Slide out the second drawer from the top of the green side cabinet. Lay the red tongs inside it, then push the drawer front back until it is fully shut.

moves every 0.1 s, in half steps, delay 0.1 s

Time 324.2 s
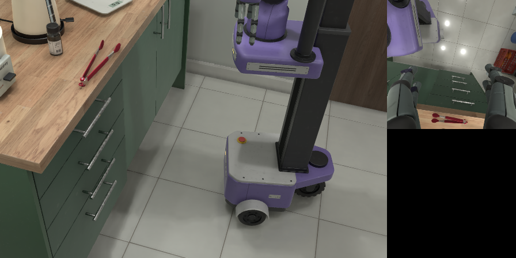C542 R550670556500600500496500400126t518426647i518574647m482574647r482426647e579586631

hold
R496506499501498501500t500506500i500494500m500494500r500506500
R487516496501494504500t500512500i500489500m500489500r500511500
R470534491503488508500t500511500i500489500m500489500r500511500
R452554487504480513500t500509499i500490499m500490499r500510499
R442568483506476517500t500506500i500489500m500489500r500511500
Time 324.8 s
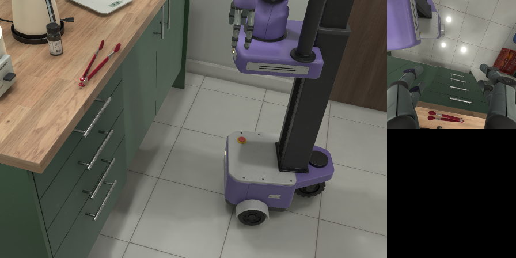C542 R543677554494600502505502400104t518439647i518560647m482560647r482440647e576587626

R436574483507474518500t500505500i500489500m500489500r500511500
R433576483509472520500t500505500i500488500m500488500r500512500
R432576482510472518500t500507500i500489500m500489500r500511500
R433576480510472518500t500508500i500489500m500489500r500511500
R433576480512472520500t500508500i500488500m500488500r500512500
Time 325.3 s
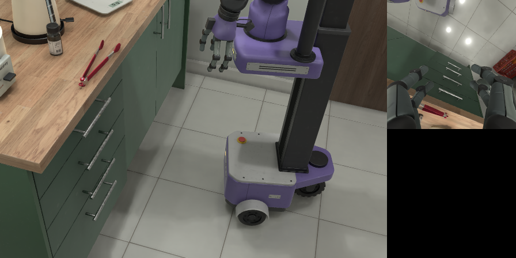C542 R525698550476597507529514406077t518450647i518543647m482543647r482457647e568592609

R433576480513474518500t500509500i500488500m500488500r500512500
R435576481513474518500t500509500i500495500m500495500r500505500
R433576483513474518500t500509500i500495500m500495500r500505500
R433574480514474517500t500511500e483554425
R433576480517474517500t500508499i500486497m500486497r500514497e486560422
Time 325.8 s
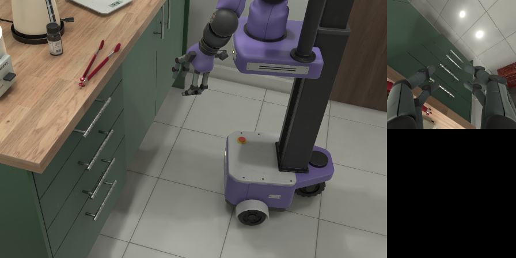C542 R505719544459590512548533419051t518464647i518532647m482532647r482468647e560605589

R433576480519476518500t500501500i500499500m500499500r500501500
R432576482517476517500t500504500i500497500m500497500r500503500
R433576480517476517500t500501500i500505501m500505501r500495501
R432576482520476517500
R432576482520478517500
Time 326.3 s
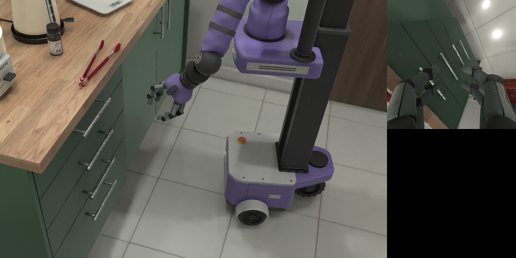C542 R486741539443580517558554439043t518469646i518529646m482529646r482471646e555626570

R430576483522478515500i500502500m500502500r500498500
R430576483523478517500
R429576484523480517500
R430574486524480515500
R429570490524480515500
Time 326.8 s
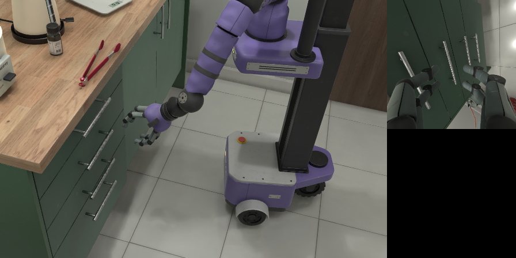C542 R467762535429568521559573466046t518469646i518531646m482531646r482469646e549654558

R432566493524482515500
R445552497519486512500
R462532502511490508500
R479514502506496506500
R492504500
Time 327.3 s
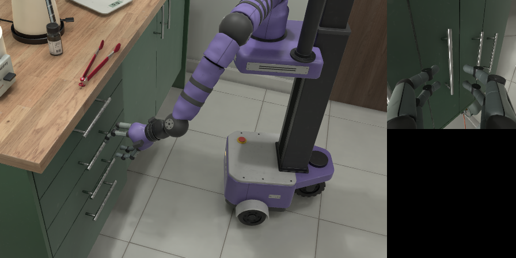C542 R454774535421558523555582484046t518469646i518531646m482531646r482469646e544675557

hold
hold
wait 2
R493504502t500503500i500497500m500497500r500503500
R482512505t500504500i500495500m500495500r500505500
R469522509t500504500
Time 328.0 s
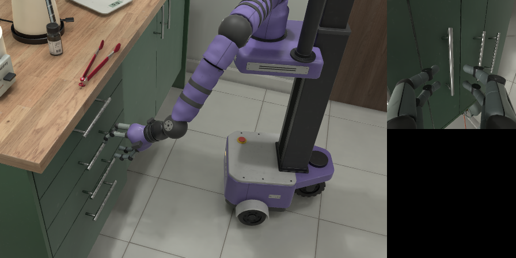C542 R453775535421557523555582484043t518471646i518530647m482530647r482470647e542677558

R459530511500498500500t500504500i500495500m500495500r500505500
R456532511t500504500i500495500m500495500r500505500
R459528511t500504500i500495500m500495500r500505500
R470522508t500504500i500495500m500495500r500505500
R480514506t500504500i500495500m500495500r500505500
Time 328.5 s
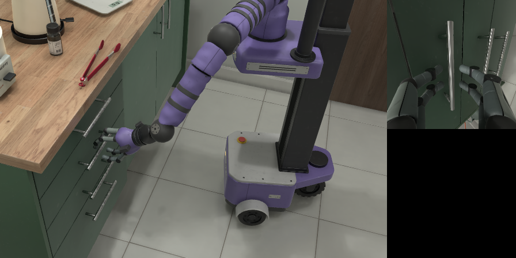C542 R442782538421557522555582484029t518477646i518522646m482522646r482478646e535687562

R492506503t500504500i500495500m500495500r500505500
Rt500504500i500495500m500495500r500505500
Rt500504500i500495500m500495500r500505500
Rt500504500i500495500m500495500r500505500
Rt500504500i500495500m500495500r500505500
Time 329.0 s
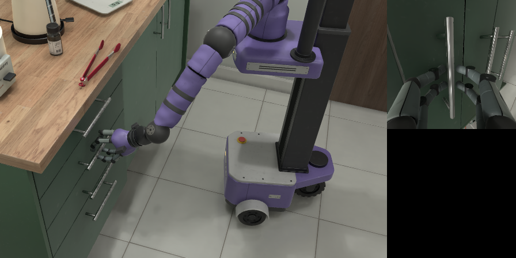C542 R440784538421557522555582484015t518483646i518515647m482515647r482485647e534689563

Rt500504500i500495500m500495500r500505500
Rt500504500i500495500m500495500r500505500
R508500497t500504500i500495500m500495500r500505500
R520500494t500504500i500495500m500495500r500505500
R535500489t500503499i500496498m500496498r500506497
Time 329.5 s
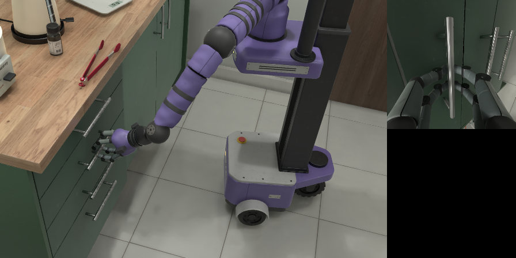C542 R441784538421557522555582484003t518488647i518508647m482508647r482490648e535688562

R552500483t500515492i500480489m500480489r500524487
R576500476t500526484i500467477m500467477r500538474
R594498471t500529482i500463472m500463472r500542469
R605496468t500524485i500466474m500466474r500534474
R607494470i500466474m500464473r500535473
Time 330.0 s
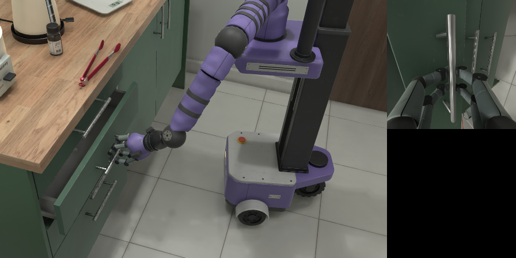C542 R459784533421557522555582484000t518497643i518503645m482504644r482497644e548683555

R601500473i500464472
R601500473t500495504i500503502m500503502r500499503
R603498471t500497504r500499502
R604498470t500502499i500488494m500488494r500511494
R600500471t500517490i500469481m500469481r500529481
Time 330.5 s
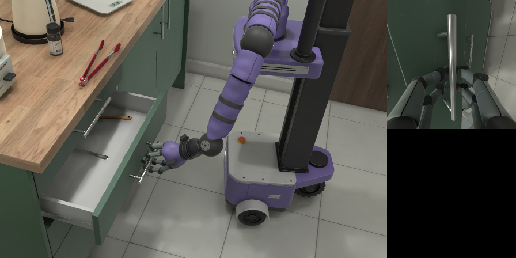C542 R487783525421557522555582484000t518492647i518507647m482507647r482494647e565679550

R600500471t500528481i500458468m500459469r500540469
R593496473t500525484m500463473r500536473
R577496477i500462470m500461470r500537472
R562498482
R551500485m500460469
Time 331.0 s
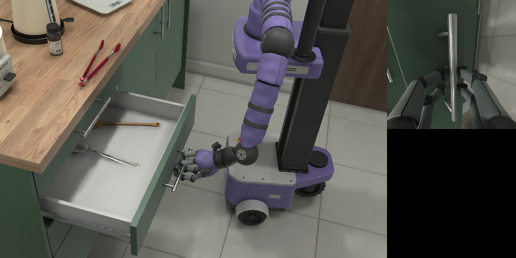C542 R512784518421557522555582484000t518496644i518503646m482505646r482497645e577679548

R541500489
R532498492
R524498492i500460468
R517500494
R510500498
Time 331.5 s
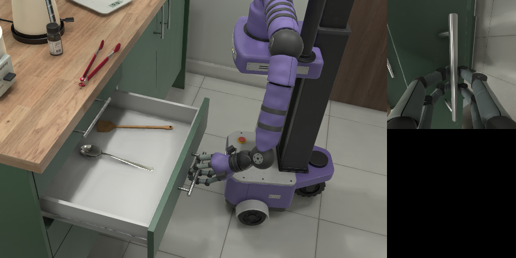C542 R521783515421557522555582484000t518497643i518504647m482506647r482497645e581680548

R506500500
hold
hold
R503500500
R507500498t500513491i500469477m500469478r500527481
Rt500490501i500499494m500499495r500498497
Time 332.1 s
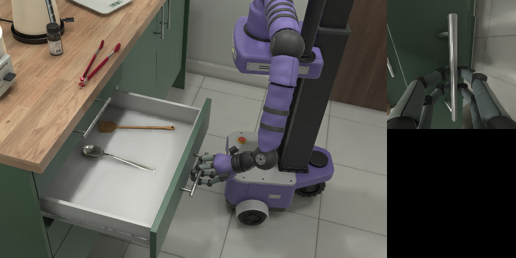C542 R522784515421557522555582484000t518497643i518505647m482506647r482497645e582680548

Rt500472504i500529500m500527500r500470502
Rt500467504i500535501m500533501r500465502
Ri500531502r500471502
R500498500t500487500i500515500
R507492498t500491500
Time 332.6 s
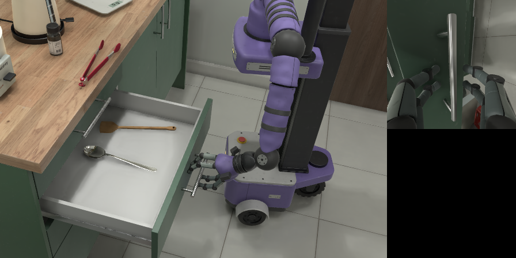C542 R523784515421557522555582484055t518465647i518536647m482536647r482464647e582680548

R521486495t500496500
R539474491t500499500
R551462488499500499500t500502500
R538454489497500494500
R513450498496498493500
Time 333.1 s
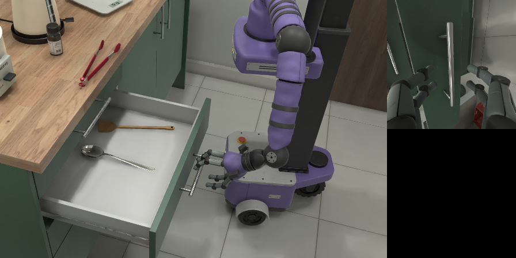C542 R532777513422558521556581484062t518460647i518539646m482539647r482461646e587672549

R485436510491496489500
R465418522486496483500
R448412534484496479500
R440416539484494479500
R434422542485494480500
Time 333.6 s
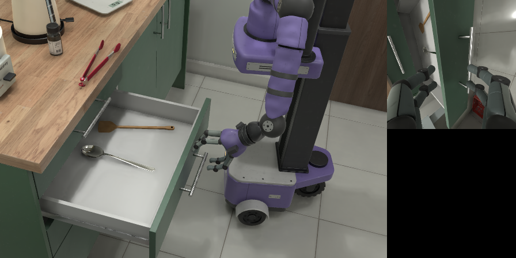C542 R524758518430571511568570478061t518461647i518539646m482539647r482461646e579640556

R430424547485494480500
R427426547484494482500
R427428547484494482500
R427432547485494480500
R425432547485494480500
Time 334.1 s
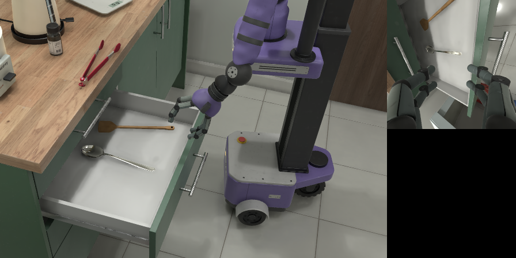C542 R505738530444583495580553473061t518461647i518539646m482539647r482461646e563615576

R423432548484496482500
R425434547484494482500
R425436547484494482500e427462607
R422434550484494482500e434472609
R425436547486494483500e437482606
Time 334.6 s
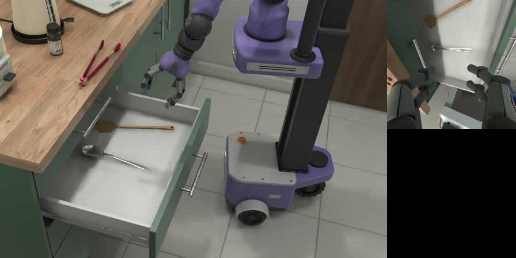C542 R485720542460589480589534471061t518461647i518539646m482539647r482461646e543603604

R425442547486494483500e437492603
R423448545484494482500e434506603
R420450545483492483500
R415452548483492483500
R409456548481494482500
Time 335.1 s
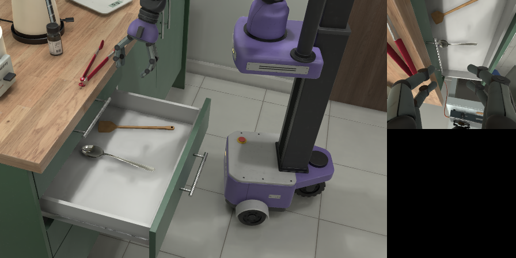C542 R464704554476590465595515473061t518461647i518539646m482539647r482461646e526606631

R406466546481494482500
R406480543481492482500
R421492533484494485500
R444502521490498490500
R470502508496498496500
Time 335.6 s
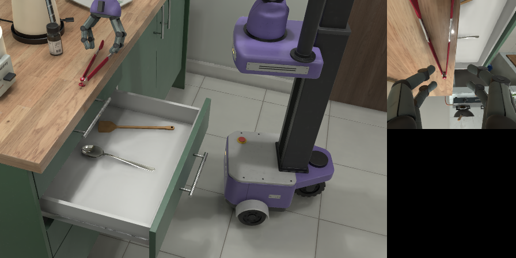C542 R441698564492586450597495477061t518461647i518539646m482539647r482461646e509622645

R490502502
hold
hold
hold
R499512499t500505500i500495500m500495500r500505500
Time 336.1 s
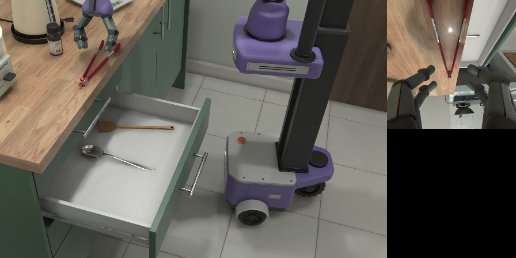C542 R439698565494586449597494478061t518461647i518539646m482539647r482461646e508624645

R497530494
R497550492t500505500i500495500m500495500r500505500
R497560494t500505500i500495500m500495500r500505500
R497550497t500505500i500495500m500495500r500505500
R500534500t500505500i500495500m500495500r500505500
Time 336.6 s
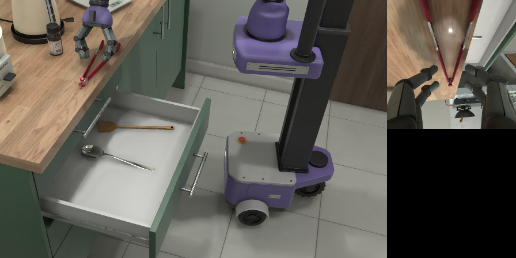C542 R438710563494586449597494478048t518468647i518532647m482532647r482468646e504629644

R503516500t500505500i500495500m500495500r500505500
Rt500505500i500495500m500495500r500505500
R501506499i500495500m500495500r500505500
Rt500505500i500495500m500495500r500505500
Rt500502500i500499500m500495500r500505500
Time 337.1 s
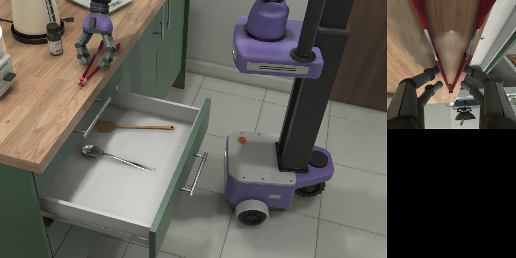C542 R438712563493586449597495478037t518473647i518526647m482525647r482475646e504630644

Rt501500500m500495500r500505500
Rm500495500r500505500
R503506500m500495500r500505500
Rm500495500r500505500
Rm500495500r500502500
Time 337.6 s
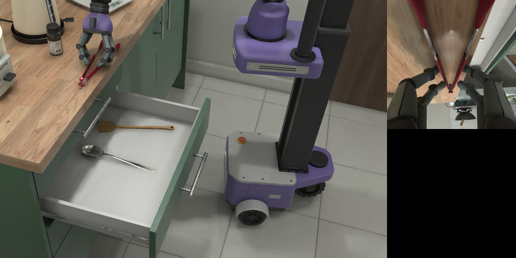C542 R438712563493586449597495478038t518472647i518527647m482518647r482482647e504630644

Rm500494500r500499500
Rt500507498i500490497m500491496r500509496
Rt500519494i500473490m500475487r500526488
Rt500530488i500460480m500462476r500540477
Rt500526488i500465480m500464475r500539475
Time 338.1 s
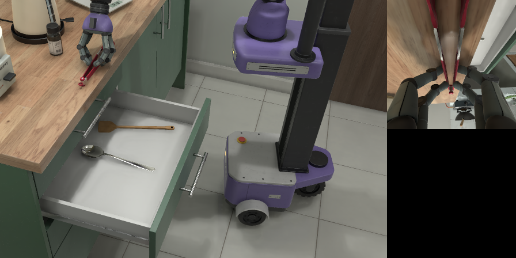C542 R438713563493586449597495478005t518487643i518508641m482506643r482490644e504630644

Rt500514493i500480489m500472482r500531481
Rt500508496i500487494m500479488r500524487
hold
R501490499i500487494
R501476499
R504456499
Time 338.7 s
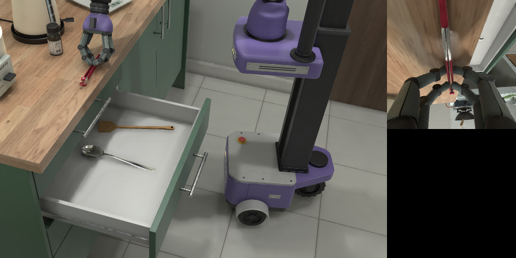C542 R438711563494586449597494478005t518487643i518508641m482506643r482490644e504629644

R510444498
R510450498t500511495i500483491m500475485r500528484
R507468498t500514492i500480488m500472481r500531480
R503486500t500517491i500476486m500469478r500534477
Ri500477486
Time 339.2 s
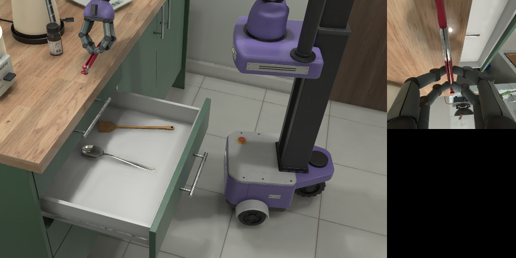C542 R440701563494586449597494478004t518487642i518507641m482506643r482490644e508624644

hold
hold
R510502490500502500500
R521504476500506500500
R537512453503510500500
R550522437504512499500
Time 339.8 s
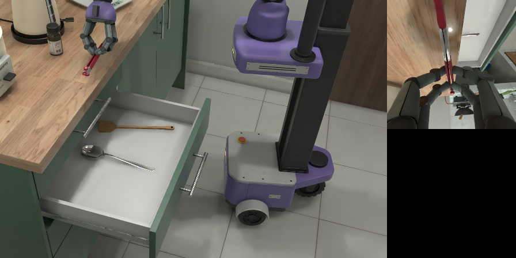C542 R443701559492586449597494475004t518487643i518507641m482506643r482490645e509622641

R555532425503516500500
R554540421504518501500
R548544418504520501500
R544550417503520500500e524498406
R535558420503522500500
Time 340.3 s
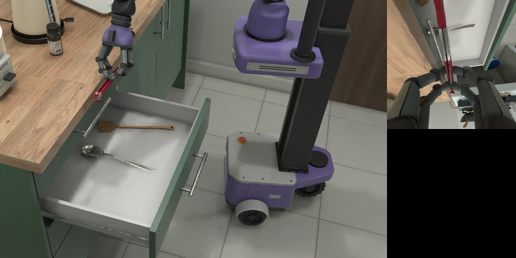C542 R457712538484587454591495460004t518487643i518507641m482506643r482490645e515619620

R528562422501522501500
R523568422501522501500
R518570426503522503500
R513574426501524504500
R507576429500524503500
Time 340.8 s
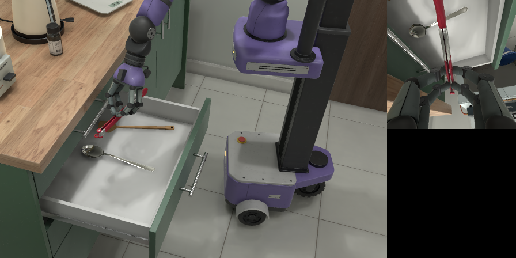C542 R463731517474588460581497441004t518487643i518507641m482506643r482490645e521629593

R504578432500524503500
R502578432500522503500
R503582436499522504500
R502588446499524504500
R503594456497524506500
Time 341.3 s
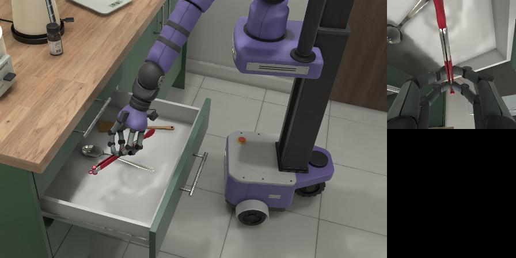C542 R464753499464587466566498425004t518487643i518507641m482506643r482490645e530652570

R501598467497524506500
R501598482496524504500
R501592493496520504500
R500572500497512503500
R499550501
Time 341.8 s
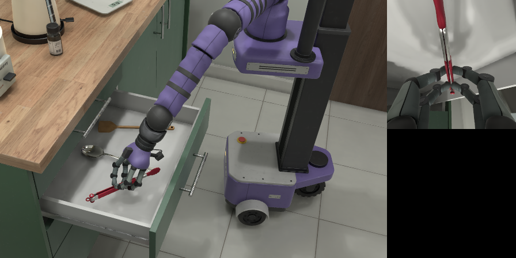C542 R464779492454585472550499413004t518487643i518507641m482506643r482490645e537679561

R500534503500502500500
R500526503
R500514500
hold
hold
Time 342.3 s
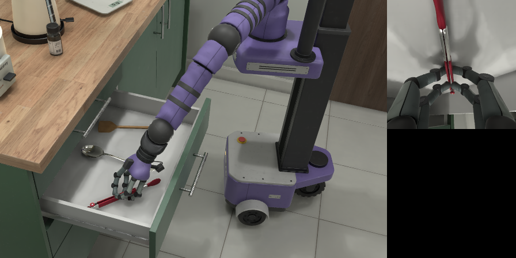C542 R464786492454585473549498413004t518487643i518507641m482506643r482490645e537685561

R501498501i500478487m500470479
R500496503t500508496i500488494m500481488r500522486
R500494500t500492502i500510503m500507500r500497499
Rt500480504i500526506m500526504r500477502
Rt501478504i500529506m500531504r500473503
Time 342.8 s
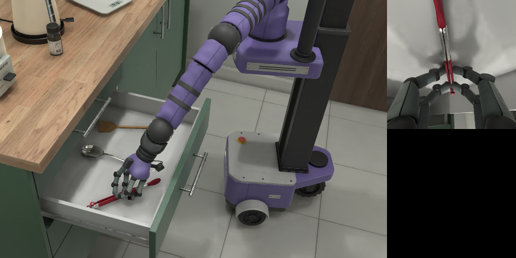C542 R464786492454585473548498413027t518476645i518519644m482514644r482484645e537684561

Rt501484501i500523502m500523502r500477501
Rt500494500i500509500m500509500r500491500
Rt500499500i500501500r500498500
R500496500t500503500i500497500r500501500
R500484500i500497500
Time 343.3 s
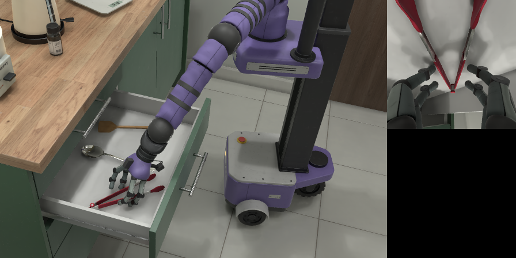C542 R464785492454585473548498413058t519463647i518537647m482535646r482464646e537684561

R500468500501500501500
R500440500506496506500
R503416500511492508500
R513402501519490510500
R524402507524488512500
